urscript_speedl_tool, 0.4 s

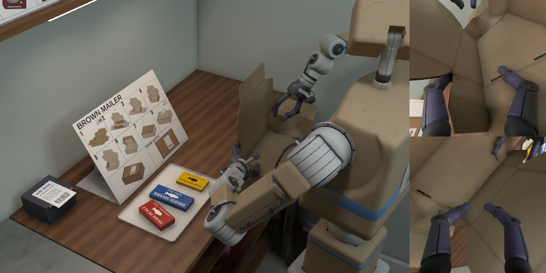R 280 933 1431, -53 83 -15, -79 -55 -27, 24, tips 0 -21 146, 0 20 147. L 155 1015 1296, 32 28 91, 66 62 -42, 72, tips 0 47 146, 0 -41 147. Base. Camera 1058, 0 58 81, 100 0 0

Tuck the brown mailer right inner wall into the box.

speedl(in_tool([0.012, -0.075, -0.077, -0.77, 0.50, 0.84]), a=5) # right
rq_move(206) # right
set_thumb([0.000, 0.000, 0.000]) # right
set_index([0.000, 0.000, 0.000]) # right
speedl(in_tool([0.001, 0.000, 0.001, 0.00, 0.00, 0.00]), a=5) # left
rq_move(97) # left
set_thumb([0.000, 0.000, 0.000]) # left
set_index([0.000, 0.000, 0.000]) # left
set_base([0.000, 0.000, 0.000])
